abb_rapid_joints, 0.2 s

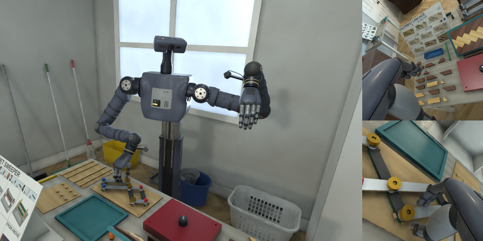R joints 12 34 -66 123 -13 -92 85, 355 -121 43, 1 1 -100, 96 -29 1, 34, tips 16 24 124, 24 70 125, 8 76 126, -10 40 66, -21 39 59. L joints 9 79 34 116 83 -99 19, 409 451 471, 0 0 -100, -100 0 0, 96, tips 15 12 123, 21 -106 124, 4 -106 125, -13 -107 122, -28 -104 102. Torso joints 784. Base. Camera 1260 414 718, -92 -24 -30, -27 96 6
T_ROB_R: MoveAbsJ [12.3,34.1,-66.1,122.6,-12.7,-92.2,85.4], vmax, fine, tool0;
T_ROB_R: g_MoveTo 33.8;
T_ROB_R: Set_thumb [15.6,23.9,124.3];
T_ROB_R: Set_index [23.5,70.0,125.2];
T_ROB_R: Set_middle [8.1,75.5,126.0];
T_ROB_R: Set_ring [-10.2,40.1,65.7];
T_ROB_R: Set_little [-21.2,39.1,59.5];
T_ROB_L: MoveAbsJ [8.5,78.6,33.6,115.8,83.0,-98.5,19.4], vmax, fine, tool0;
T_ROB_L: g_MoveTo 96.0;
T_ROB_L: Set_thumb [15.0,12.0,123.1];
T_ROB_L: Set_index [21.1,-105.7,124.2];
T_ROB_L: Set_middle [4.0,-106.2,125.3];
T_ROB_L: Set_ring [-12.6,-106.9,121.5];
T_ROB_L: Set_little [-28.2,-104.4,102.2];
Set_torso [783.9];
Set_base [0.0,0.0,0.0];

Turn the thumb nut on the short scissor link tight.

T_ROB_R: MoveAbsJ [14.5,30.1,-66.7,119.8,-12.1,-94.5,84.9], vmax, fine, tool0;
T_ROB_R: g_MoveTo 26.7;
T_ROB_R: Set_thumb [16.2,24.0,124.4];
T_ROB_R: Set_index [23.4,69.1,125.1];
T_ROB_R: Set_middle [5.1,61.5,122.0];
T_ROB_R: Set_ring [-10.3,40.0,65.4];
T_ROB_R: Set_little [-21.5,39.2,59.6];
T_ROB_L: MoveAbsJ [8.5,78.4,33.8,115.7,82.9,-98.7,19.2], vmax, fine, tool0;
Set_base [-0.3,0.0,-0.1];
